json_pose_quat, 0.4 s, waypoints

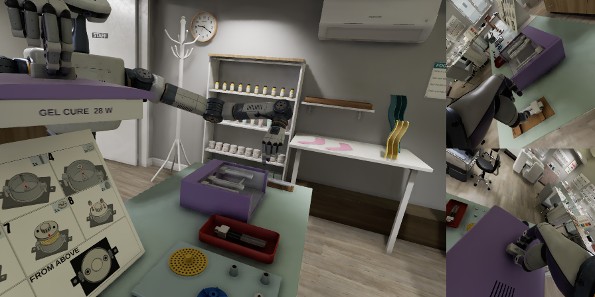R 584 -179 1192, 0 0 -100, 100 1 0, 12, tips 14 32 124, 22 59 125, 5 59 125, -10 43 56, -22 42 51. L 542 524 900, 1 -1 -100, -36 93 -1, 23, tips 15 -20 124, 15 -74 125, 7 -44 74, -10 -40 66, -21 -39 60. Base. Camera 1086 -281 1199, -68 69 -27, 69 72 9
{"right": {"position": [0.584, -0.179, 1.192], "rotation": [0.000, 0.703, 0.711, 0.000], "gripper": 0.012, "thumb": [0.014, 0.032, 0.124], "index": [0.022, 0.059, 0.125], "middle": [0.005, 0.059, 0.125], "ring": [-0.010, 0.043, 0.056], "little": [-0.022, 0.042, 0.051]}, "left": {"position": [0.542, 0.524, 0.900], "rotation": [0.002, -0.181, 0.983, -0.004], "gripper": 0.023, "thumb": [0.015, -0.020, 0.124], "index": [0.015, -0.074, 0.125], "middle": [0.007, -0.044, 0.074], "ring": [-0.010, -0.040, 0.066], "little": [-0.021, -0.039, 0.060]}, "base": [0.000, 0.000, 0.000]}

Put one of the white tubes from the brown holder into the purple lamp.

{"right": {"position": [0.584, -0.180, 1.192], "gripper": 0.000, "thumb": [0.018, 0.059, 0.113], "index": [0.020, 0.042, 0.118], "middle": [0.005, 0.047, 0.118], "ring": [-0.011, 0.043, 0.056]}, "left": {"position": [0.542, 0.524, 0.873], "rotation": [0.002, -0.181, 0.983, -0.002]}}
